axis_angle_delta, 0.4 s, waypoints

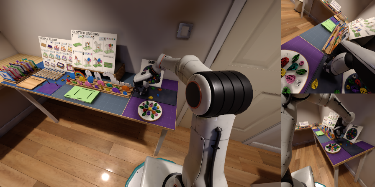R 572 318 48, 0 1 -100, 0 100 1, 2, tips 21 49 177, 22 81 179, 9 62 98, -14 58 87, -31 57 78. Camera 20 177 611, 68 17 -71, 25 -97 0

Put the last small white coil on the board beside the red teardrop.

position: -5.0 -1.4 1.9; rotation: -0.02 0.01 -1.00 5.5; gripper: 0.0; thumb: 0.1 0.4 -0.1; index: 0.0 -0.5 -0.1; middle: 0.0 0.0 0.0; ring: 0.0 0.0 0.1; little: 0.0 0.0 0.0
